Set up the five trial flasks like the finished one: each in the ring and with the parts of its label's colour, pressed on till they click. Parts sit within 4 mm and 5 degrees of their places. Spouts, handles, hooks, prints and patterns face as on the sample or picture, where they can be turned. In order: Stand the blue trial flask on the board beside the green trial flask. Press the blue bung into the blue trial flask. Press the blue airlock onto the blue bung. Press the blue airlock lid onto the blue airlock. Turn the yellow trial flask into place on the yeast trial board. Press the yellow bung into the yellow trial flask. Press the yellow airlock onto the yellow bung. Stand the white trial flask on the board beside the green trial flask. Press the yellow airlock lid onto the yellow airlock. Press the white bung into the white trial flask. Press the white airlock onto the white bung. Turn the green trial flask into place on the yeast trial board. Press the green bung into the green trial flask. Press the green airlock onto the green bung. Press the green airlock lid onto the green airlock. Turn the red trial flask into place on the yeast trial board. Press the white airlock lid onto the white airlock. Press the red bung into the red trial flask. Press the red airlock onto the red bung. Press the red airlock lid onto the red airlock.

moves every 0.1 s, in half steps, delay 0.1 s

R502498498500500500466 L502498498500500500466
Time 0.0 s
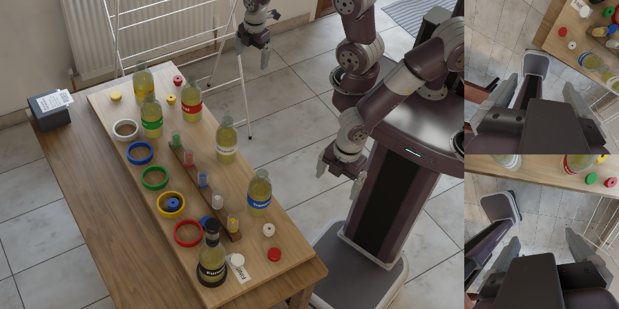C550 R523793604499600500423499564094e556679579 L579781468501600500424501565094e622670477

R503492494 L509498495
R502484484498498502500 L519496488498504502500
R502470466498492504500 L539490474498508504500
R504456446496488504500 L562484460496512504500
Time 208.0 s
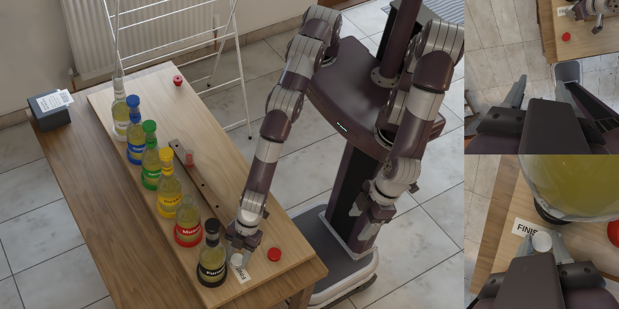C550 R517857450484594469412501548040e543752513 L589784440480598498482499598060e614672481

R501498503499500502490
hold
R501498503500500500500
hold
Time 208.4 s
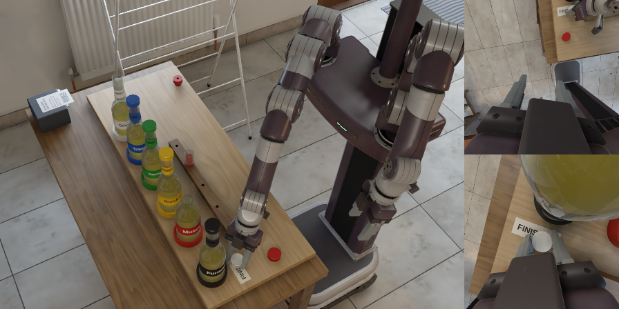C550 R517857450484593468412501548040e543752513 L589784440480598498482499598060e614672481

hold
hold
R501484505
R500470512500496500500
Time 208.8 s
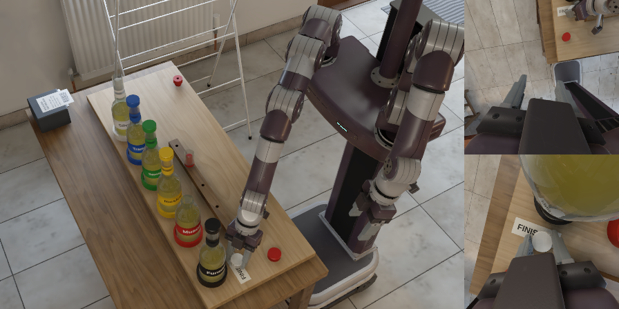C550 R517857450484594468412501548040e543752513 L589784440480598498482499598060e614672481

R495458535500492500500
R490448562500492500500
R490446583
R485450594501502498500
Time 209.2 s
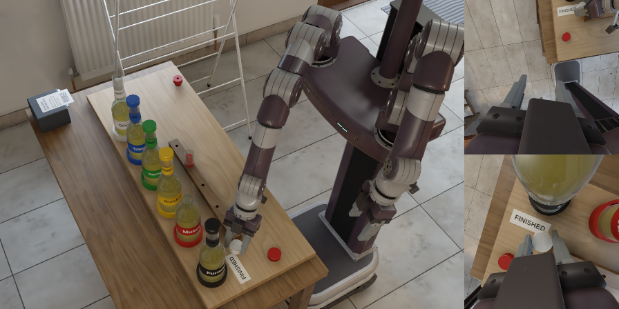C550 R515847459485593467410501544041e540739514 L589784440480598498482499598060e614672481

R482454599501510498500e487436553 Le500498500
R482458603501514498500e496452572 Le498498499
R482460606501514498500
R480462607501516498500
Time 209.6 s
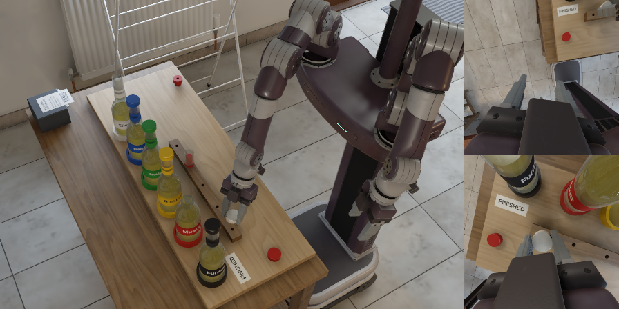C550 R511837479483593468414501551040e538724526 L589784440480598498482499598060e614672481

R473462606501520498500
R470462603502522501500
R467462601502522501500
R462460601503524499500
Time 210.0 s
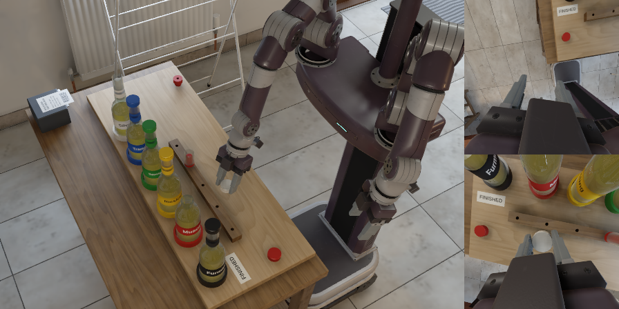C550 R506829501478593471422501563040e540716543 L589784440480598498482499598060e614672481

R456458600501528498500
R454460596500530500500
R447460594502530501500
R443458590502530501500
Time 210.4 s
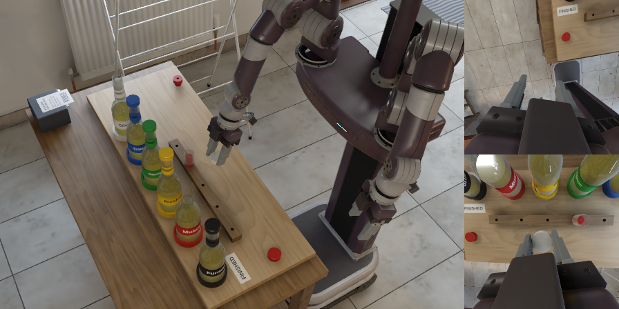C550 R496820521474593476436502577040e539708557 L589784440480598498482499598060e614672481

R438458586503530499500e457450528 Le500502500
R435458584503530499500e450450524 Le500502500
R430460581502528501500
R426460579502528501500
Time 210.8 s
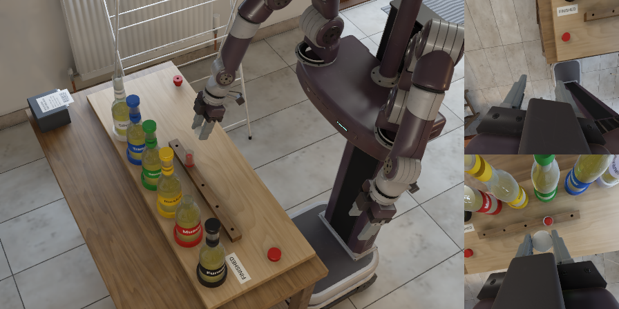C550 R482810538470594483454502589040e533698564 L589784440480598498482499598060e614672481

R422458574500526500500
R420458571500524500500
R417458564502522501500
R415458559502520501500
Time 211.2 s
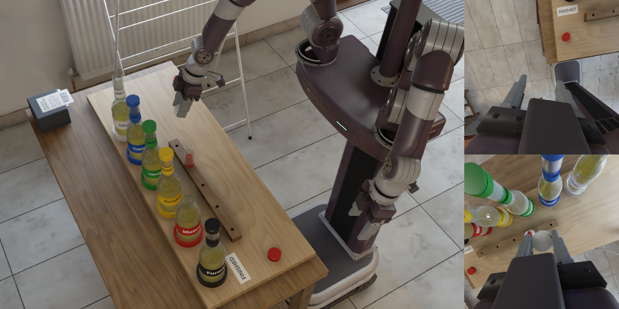C550 R465802552467594488471502596040e526693571 L589784440480598498482499598060e614672481

R411458554502518501500
R409458550502516501500
R406460546501514503500
R409462543501512503500
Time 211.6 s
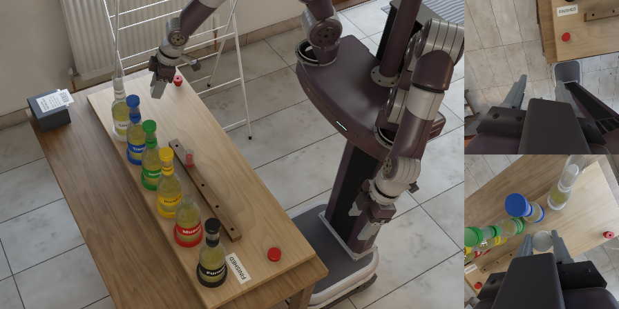C550 R446793563466594493483502599040e519694576 L589784440480598498482499598060e614672481

R405462541501510503500
R405466541500506500500
R411474539499500502500
R420486536501496503500
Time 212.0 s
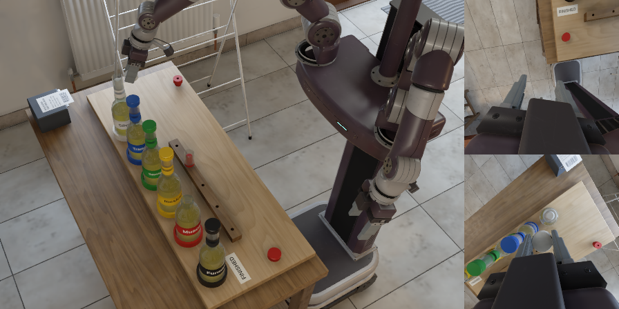C550 R425786572466594495489502599040e509700580 L589784440480598498482499598060e614672481

R447500522501494503500
R475510511
R492508502501498503500
R500502500
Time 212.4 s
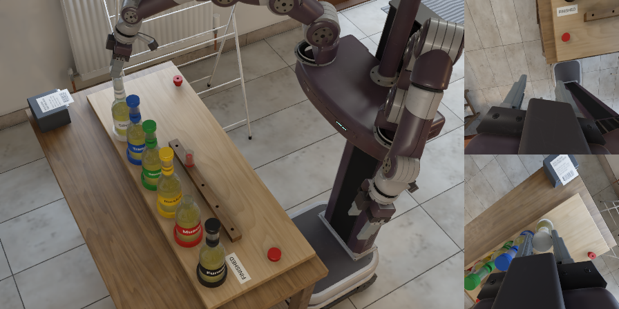C550 R415787576466594494486501599040e501710583 L589784440480598497482499598060e614672481

Re488484500
Re490486501
R500500500
hold
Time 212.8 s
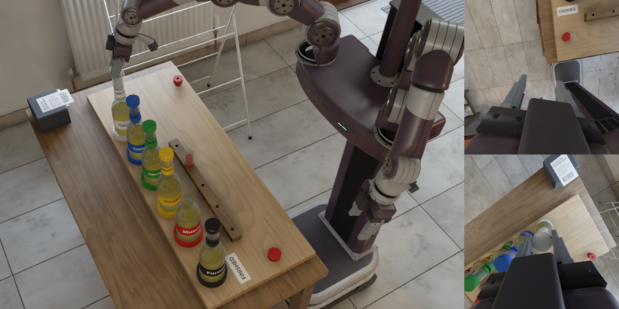C550 R415787576465594494485501599040e501711583 L589784440480598498482499598060e614672481

R502496501
hold
hold
hold
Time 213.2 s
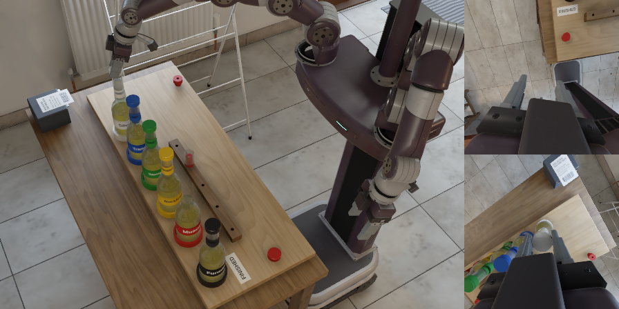C550 R415787576465594494485501599040e501710583 L589784440480598498482499598060e614672481

hold
hold
R503498499
R504498498
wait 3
R503504499
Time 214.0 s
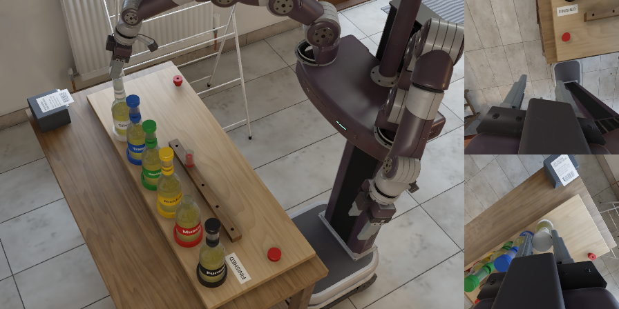C550 R415787576465594494485501599040e501710583 L589784440480598498482499598060e614672481

R505512499
R505516499499498502500
R503516499
R504514500
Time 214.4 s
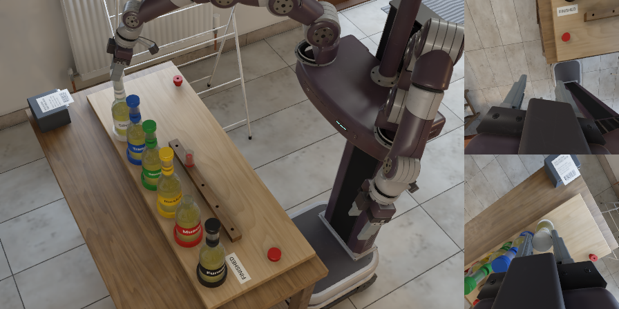C550 R416790575465593493484501599040e501711583 L589784440480598498482499598060e614672481

R504510500
hold
hold
hold
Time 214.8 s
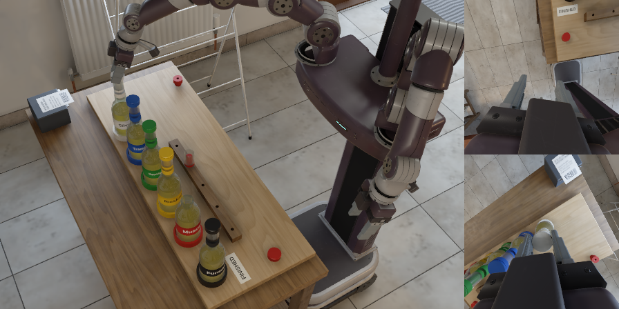C550 R416792575465593493484501599040e500712583 L589784440480598498482499598060e614672481

hold
R502504501
R500512500
R500518500
R503524499
R503532499
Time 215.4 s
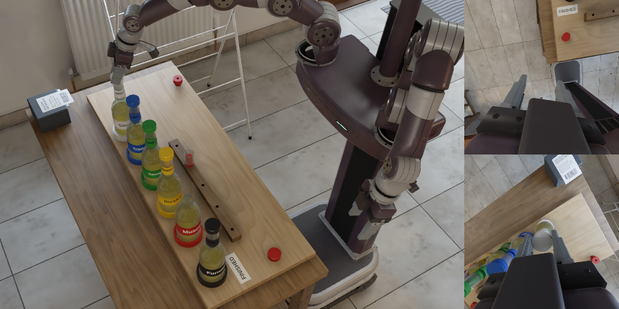C550 R415793575464593493484501599040e500713583 L589784440480598498482499598060e614672481

R501536498
R501538498
R501538498499500495500
hold
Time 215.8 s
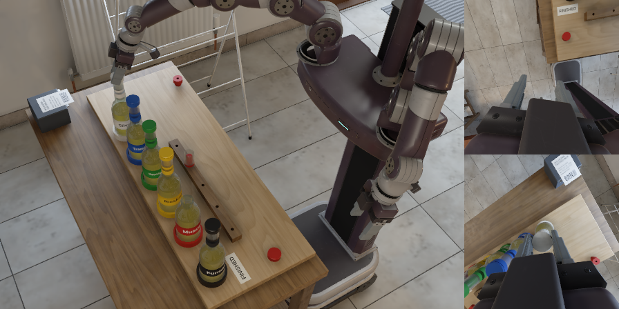C550 R415794575463592494485501599040e500714583 L590784440480598498482499598060e614672481

hold
R503524499
R503512499
R503502499
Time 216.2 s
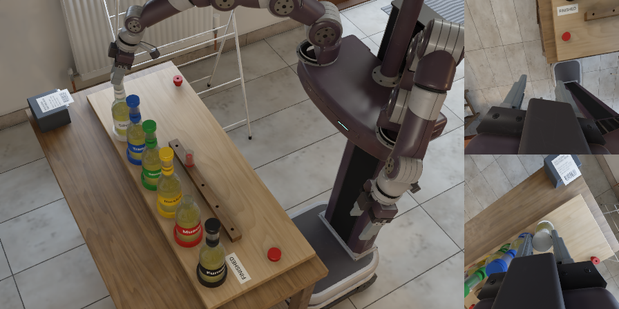C550 R415794575463593494485501599040e500714583 L590784440480598498482499598060e614672481

R505492499
R505486499
R504482500
R504482500
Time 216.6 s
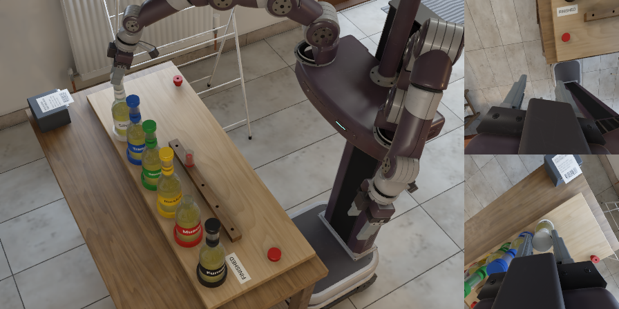C550 R415793575465594493485501599040e500713583 L588784440481598498482499598060e614672481

hold
hold
hold
hold
R503496499
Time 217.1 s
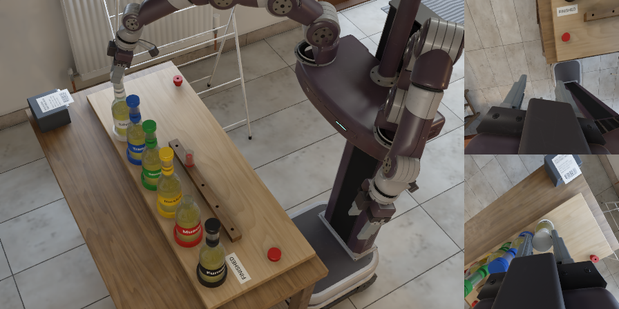C550 R415792575465593493485501599040e500712583 L589784440480598497482499598060e614672481

R504502500
R505502499
R505498499500500500520
hold
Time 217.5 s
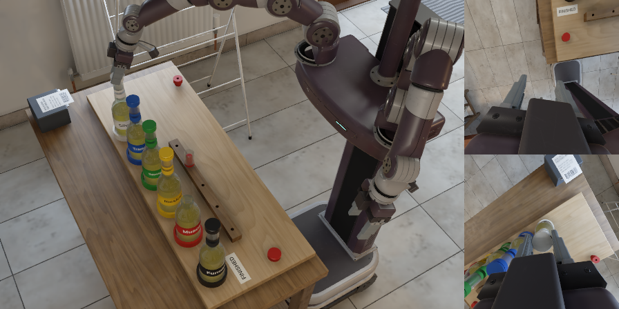C550 R415794575465593493485502599040e500713583 L589784440480598497482499598060e614672481

hold
R504500500500500500500
hold
hold
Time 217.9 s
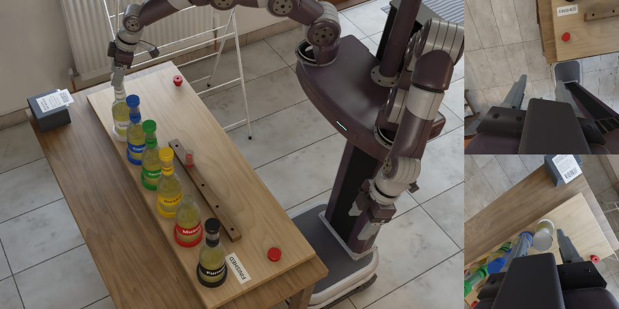C550 R416793575465593493485501599060e500713583 L589784440480598498482499598060e614672481

hold
hold
R504484500
R508470502500502500500
R523464512501504498500
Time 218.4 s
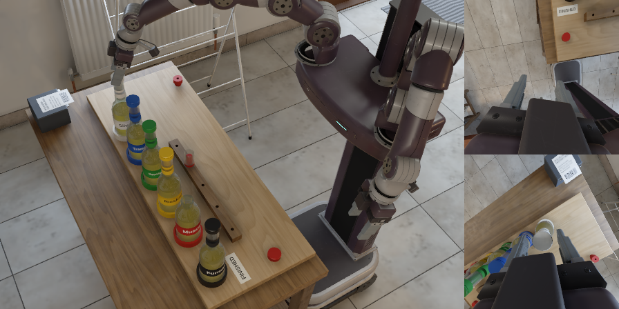C550 R416792575465593493485501599060e500712583 L589784440480598498482499598060e614672481

R540470522500504496500
R561498535500504496500
R575532543500508496500
R579556548501510494500
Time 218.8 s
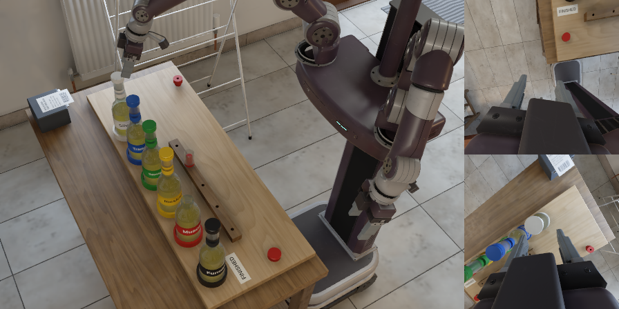C550 R426789581467594495488501599060e505703585 L589784440480598498482499598060e614672481

R575564550500510493500
R568566553500512493500
R564566557501514494500
R558566563501516494500
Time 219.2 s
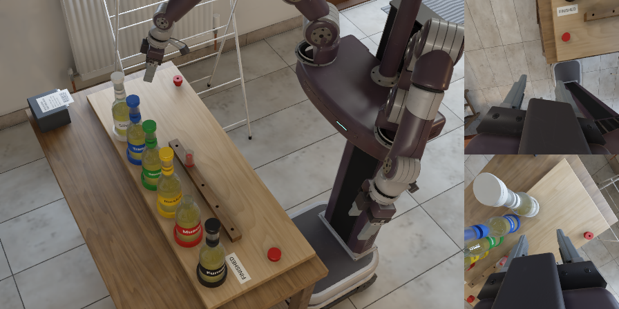C550 R441803593471596498497502600060e510702590 L589784440480598498482499598060e614672481

R552568569501518494500
R547570573500518496500
R538566577500520496500
R528566580500520496500
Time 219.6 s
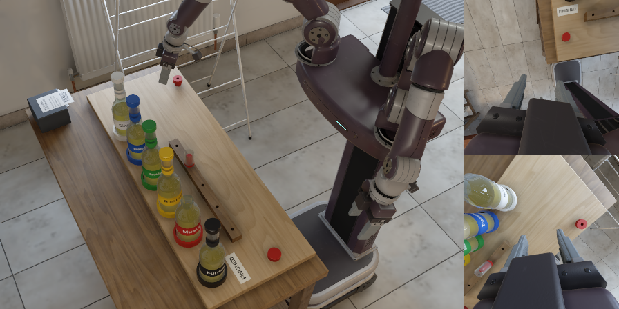C550 R451819608475597501510501599060e509708598 L589784440480598498482499598060e614672481

R523564582500520496500
R516564585500520496500
R511562586500520496500
R510560581500520496500
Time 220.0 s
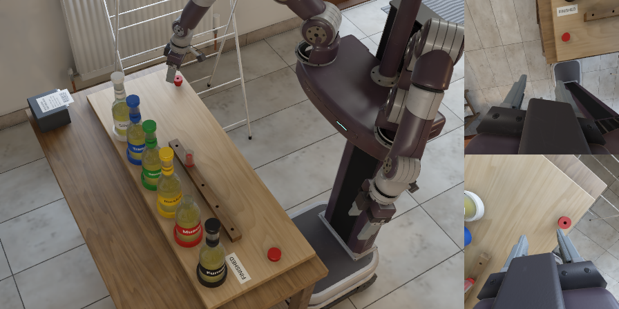C550 R455832624478598504524501597060e507720609 L589784440480598498482499598060e614672481

R508556572500516496500
R506540548499510497500
R503524525501506498500
R503510511
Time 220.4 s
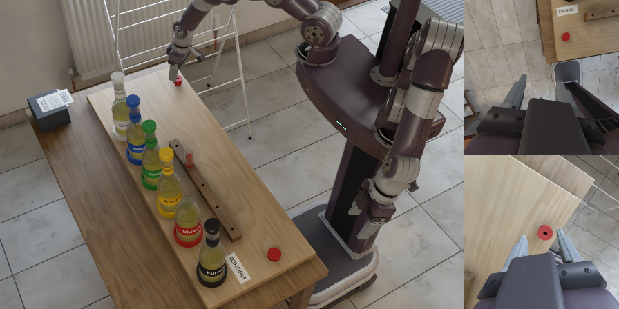C550 R456845639483598505535501594060e506733617 L589784440480598497482499598060e614672481

R501502503502502501500
R499498502
hold
hold
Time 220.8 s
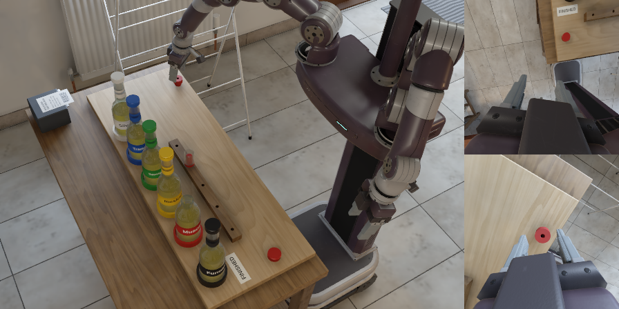C550 R456846640483598506536501593060e506735618 L589784440480598498482499598060e614672481

hold
hold
R503510499
R503522499
R503528499
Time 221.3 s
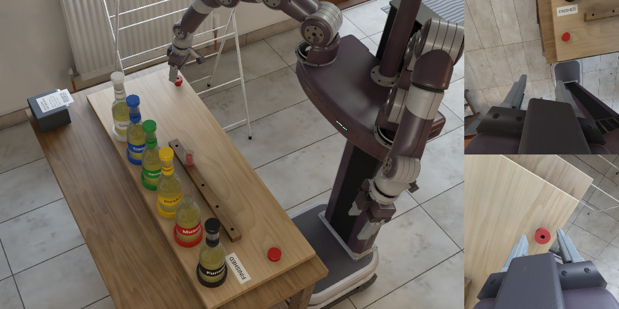C550 R456848640483598506536501593060e506736618 L589784440480598497482499598060e614672481

R503524499
R503514499
R503504499
R503500499
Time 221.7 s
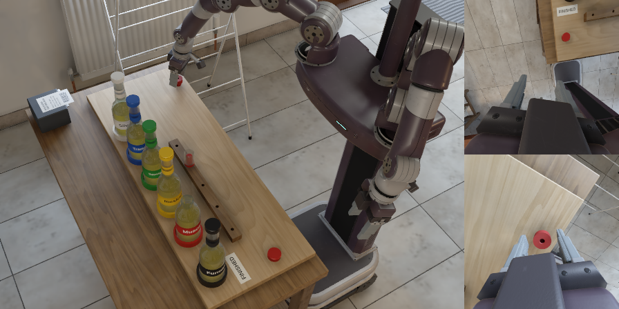C550 R456852640483598506536501593060e505741618 L589784440480598497482499598060e614672481

R503498499499500502460
R503498499499500502460
R503498499500500500460
R503498499500500500490
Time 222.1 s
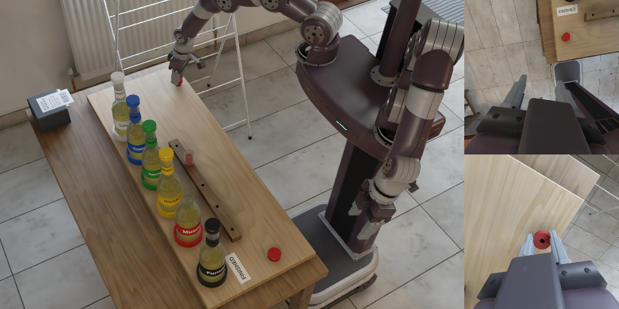C550 R456852640482598506536501593034e506741619 L589784440480598497482499598060e614672481

R501498498500500500490
R501498498500500500490
hold
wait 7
R503488495500498500500
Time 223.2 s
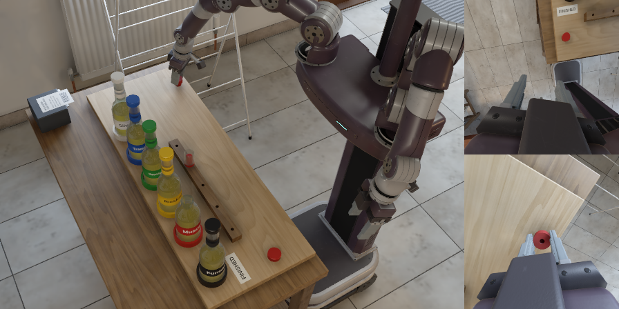C550 R456852640483598506536501593033e505741619 L589784440480598497482499598060e614672481

R507478485500496500500
R516472463500494500500
R526468438500490500500
R533466419500488500500
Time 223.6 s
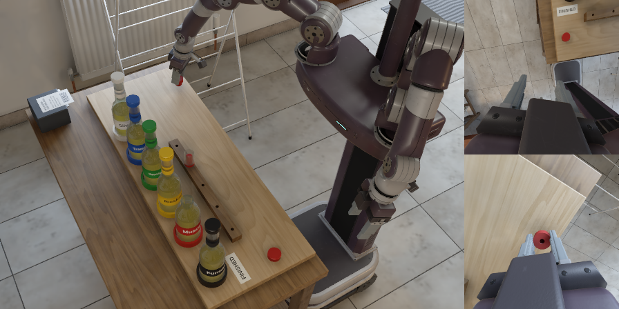C550 R458849636482598505534501594033e506736617 L589784440480598497482499598060e614672481

R537466405500486500500
R538466399500482500500
R538468399498480499500
R533468399498478499500
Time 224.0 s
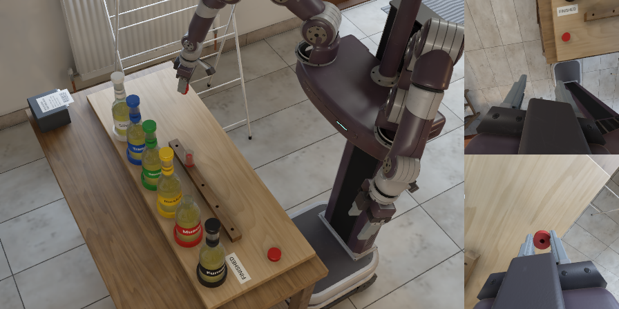C550 R465842617481598504524500597033e506724606 L589784440480598497482499598060e614672481

R532468398498476499500
R530468397498476499500
R528468396498474499500
R526466396498472499500
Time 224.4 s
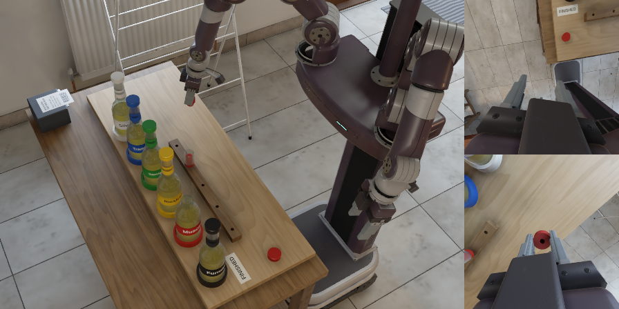C550 R472836595481598501507500600033e509714592 L589784440480598497482499598060e614672481

R524466395498470499500
R520468393498470499500
R519466392500470500500
R517466391500470500500
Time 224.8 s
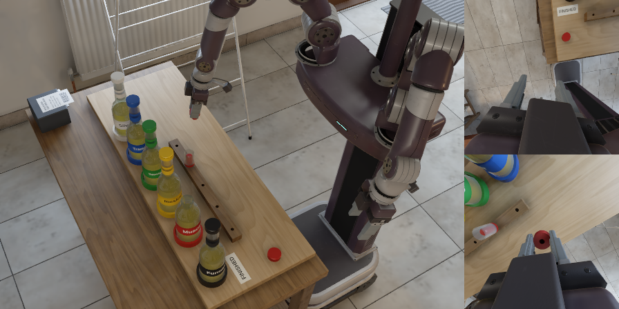C550 R477829573481598497485500599032e513707578 L589784440480598497482499598060e614672481

R514466392498472499500
R511466390498472499500
R511466390498472499500
R510466391500474500500
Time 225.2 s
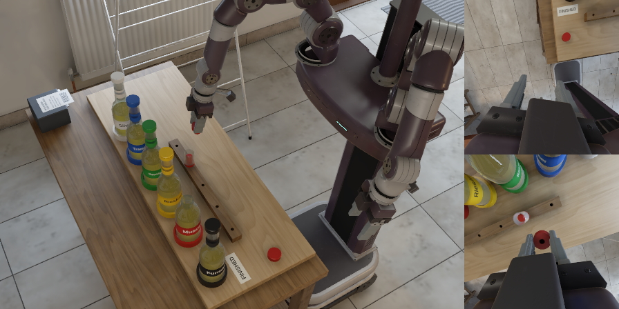C550 R481822550483598493465500594032e517702565 L589784440480598497482499598060e614672481

R509468393500476500500
R504468393498476499500
R502466393498478499500
R502466393498480499500
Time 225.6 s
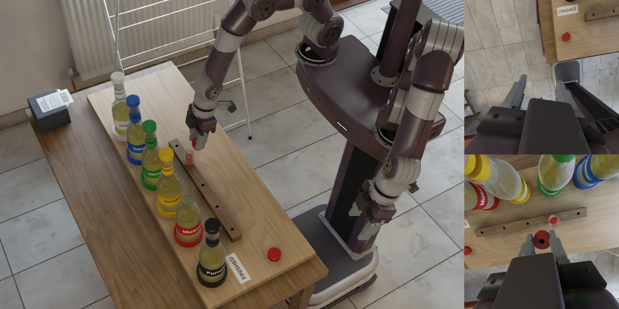C550 R482815526484598491448500585032e522700553 L589784440480598498482499598060e614672481

R499466394497480501500
R496468395497482501500
R493468395498486499500
R492468394498488499500
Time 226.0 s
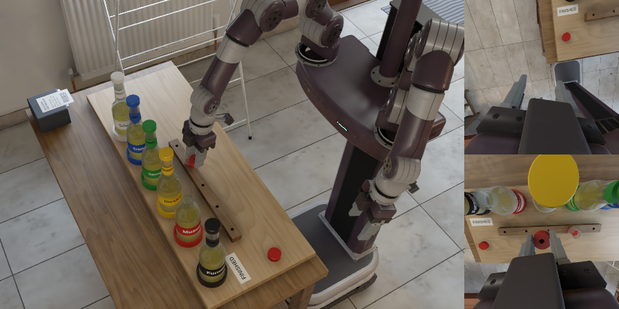C550 R482808503486598488436500577032e525701543 L589784440480598498482499598060e614672481

R491470396497490501500
R490474405499490502500
R491478418499492502500
R495490446497494501500
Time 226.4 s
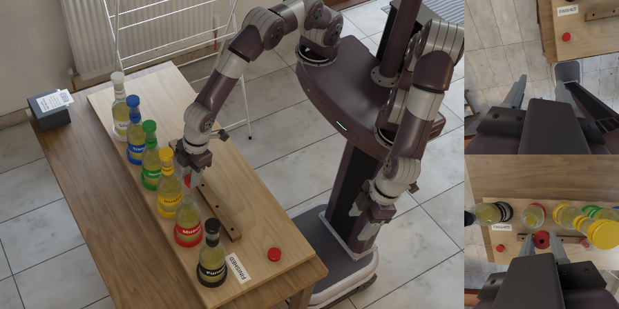C550 R481802481488598487430500572032e526708533 L589784440480598498482499598060e614672481

R498500473497496501500
R497502489
R499500497500498500500
hold
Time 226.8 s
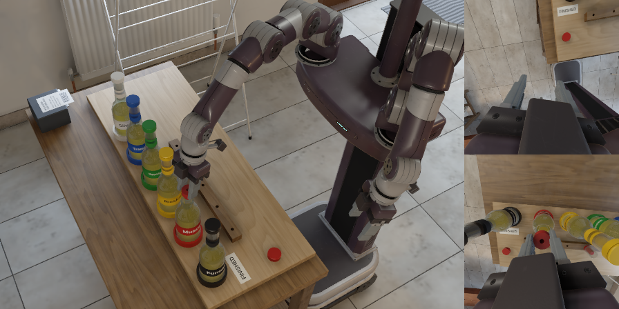C550 R480802472488598486428501570032e526714529 L589784440480598498482499598060e614672481

hold
hold
hold
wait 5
R499498506
